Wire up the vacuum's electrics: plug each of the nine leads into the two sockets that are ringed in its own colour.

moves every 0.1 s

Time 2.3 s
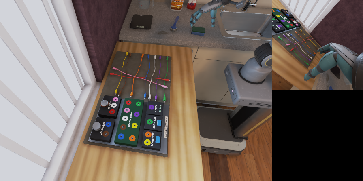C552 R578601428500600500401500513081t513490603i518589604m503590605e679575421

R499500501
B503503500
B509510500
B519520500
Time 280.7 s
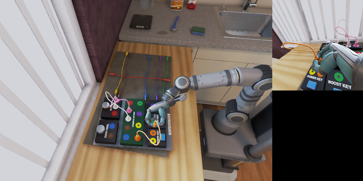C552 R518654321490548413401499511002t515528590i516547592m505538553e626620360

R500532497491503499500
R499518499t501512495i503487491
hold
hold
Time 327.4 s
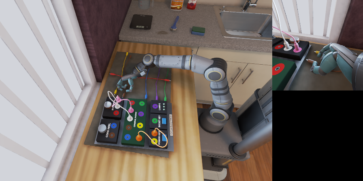C552 R483673381483574435403500526010t515523591i514556591m505536562e588627378

R497512489
R498513492
R499511495
R499509498
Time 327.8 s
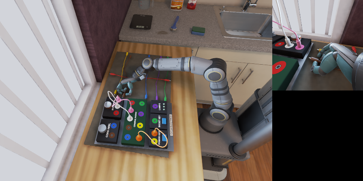C552 R482677379483574435403500526010t515523591i514556591m505536562e587627377

R499506499
R500504500
hold
hold
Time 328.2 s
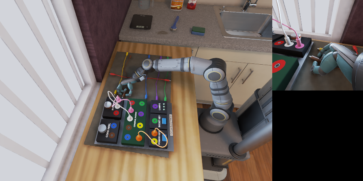C552 R482678379483574435403500526010t515523590i514556591m505536562e587627378

hold
hold
Rt500505500i501495500
hold
hold
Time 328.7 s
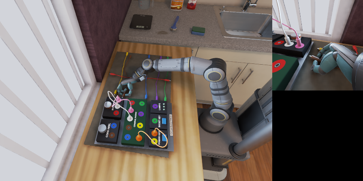C552 R482678379483574435403500526005t515526591i515552591m505536562e587627378

Ri500495500
Ri500495500
hold
Rt499500499i500498499
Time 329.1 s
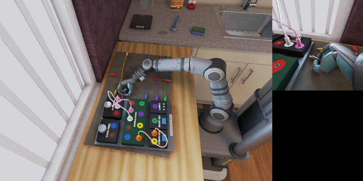C552 R482678379483574435403500526003t515527591i515550592m505536562e587627378

Rt500506496i501492496m500500498
Rt501511494i503488493m500500497
Rt501512494i502487493
R500499501m500500497
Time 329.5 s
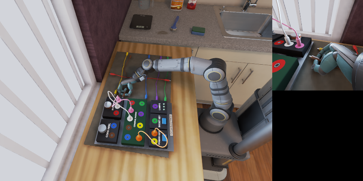C552 R482678379483574435403500526001t515528589i516547591m505536560e587627378

R500495500t501511495i502490494m500500497
R500490500t500507497i499493496
R499485500t501505498i498495498m500500497
R499484501
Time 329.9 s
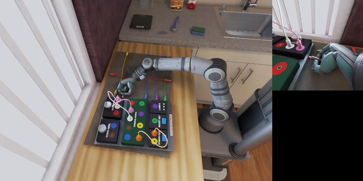C552 R482675379483574435403500526001t514528590i515547591m505536556e588627377

R500485501m500500497
R500489501
hold
Ri501494497m500501499
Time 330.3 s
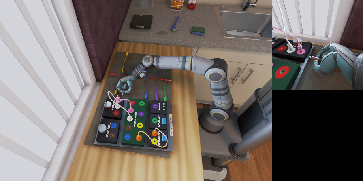C552 R482672379483574435403500526001t515528590i515548592m505536554e588626377

hold
R500500500
hold
R500499500501500500500
R500491500504498501500
R499481499507496503500
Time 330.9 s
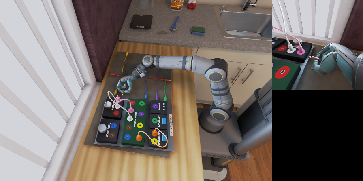C552 R482670379483576437403499525002t515528590i515547592m505537553e588626376

R499467497512493505500
R499457496516491506500
R500451495519489506500
R500449496520488507500
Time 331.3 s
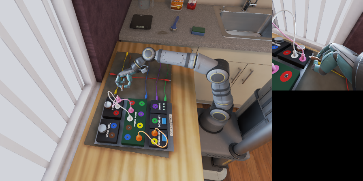C552 R482657378484585449401489513002t515528590i515547592m505537553e589625375

R499449495520488507500
R499449495520488507500
R500451493520488507500
R501453491520488507500
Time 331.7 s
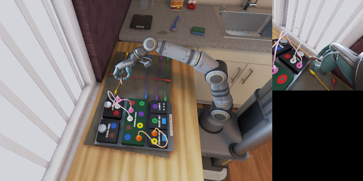C552 R482641376483593468402481496002t515528590i515547592m505537553e587626374

R503459486520489507500
R504464481520489507500
R507470475520488507500
R509476470519488507500
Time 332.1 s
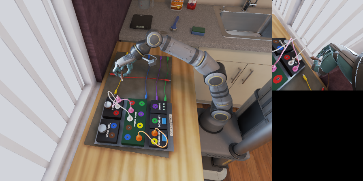C552 R483629370479597487405476478002t515528590i515547592m505537553e585627372

R510483464519488507500
R511488460520488507500
R511495459520488507500
R511501460520488507500
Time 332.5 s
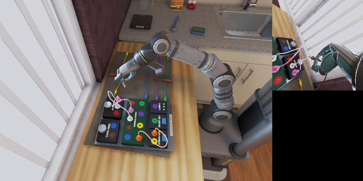C552 R486626360472596504410476463002t515528590i515547592m505537553e590624366

R510509461520488507500
R509516462520488507500
R507525464520488507500
R505533467520488507500
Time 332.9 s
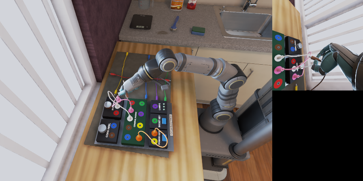C552 R488631346462590523420480444002t515528590i515547592m505537553e597621362

R504540469520488507500
R503544470520488507500t500505498i502494496
R503547471520488507500
R502547472519488506500
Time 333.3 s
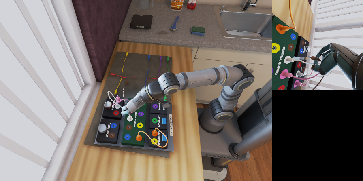C552 R489644338453581535428488431002t514528590i517547591m505537553e603620361

R502543475518489506500
R502538477516490505500
R502529483512493504500
R501521488508495503500
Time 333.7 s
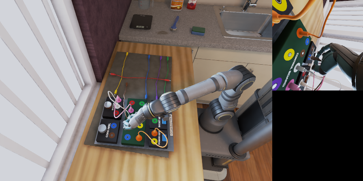C552 R489657330443569544437499422002t514528590i517547591m505537553e604620359

R500512493504497502500
R500505497502498501500
hold
hold
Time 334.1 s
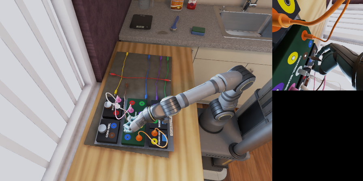C552 R489659328441567545439500421002t514528590i517547591m505537553e603620359

hold
hold
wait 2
R499500502
hold
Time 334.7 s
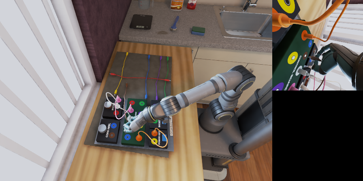C552 R489659328441567545439500421002t514528590i517547591m505537553e603620359

hold
hold
hold
R500502501499501495500
